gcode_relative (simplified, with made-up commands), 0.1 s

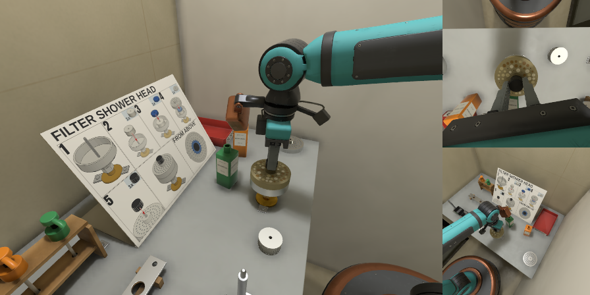R 528 -18 135, 0 0 -100, -31 95 0, 27. Camera 430 411 458, 40 -73 -56, -88 -48 -1

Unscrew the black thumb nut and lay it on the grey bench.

G91 G1 X0.0 Y0.0 Z0.0 A0.0 B0.0 C11.0 S0.3
